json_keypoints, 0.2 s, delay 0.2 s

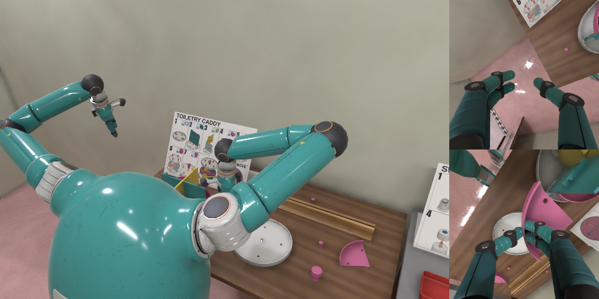R 321 -118 967, 9 7 -99, 81 57 11, 0, tips 0 -8 144, 12 6 146, -12 7 146. L 438 401 1097, 32 12 -94, -64 -71 -31, 30, tips 0 24 146, 12 -23 147, -12 -23 147. Base. Camera -477 -457 1753, 77 33 -55, 37 -93 -3
{"right": {"points": [310.3, -125.8, 1085.8, 312.6, -123.7, 965.4, 328.9, -112.3, 967.6], "thumb": [0.0, -8.3, 144.4], "index": [11.5, 6.2, 146.1], "middle": [-11.5, 7.2, 145.7]}, "left": {"points": [399.6, 387.2, 1209.6, 422.0, 383.6, 1089.2, 454.0, 418.9, 1104.5], "thumb": [0.0, 24.2, 145.5], "index": [11.5, -22.8, 146.6], "middle": [-11.5, -23.1, 146.7]}, "base": [0.0, 0.0, 0.000]}

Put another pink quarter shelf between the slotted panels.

{"right": {"points": [326.5, -56.3, 1151.2, 328.6, -53.9, 1030.9, 344.9, -42.5, 1033.0], "thumb": [0.0, 18.4, 128.4], "index": [11.5, -16.2, 133.6], "middle": [-11.5, -14.7, 133.7]}, "left": {"points": [399.6, 387.3, 1209.9, 422.0, 383.4, 1089.4, 454.2, 419.1, 1104.8], "thumb": [0.0, 24.3, 145.5], "index": [11.5, -22.5, 146.5], "middle": [-11.5, -23.4, 146.6]}, "base": [0.0, -0.2, 0.000]}
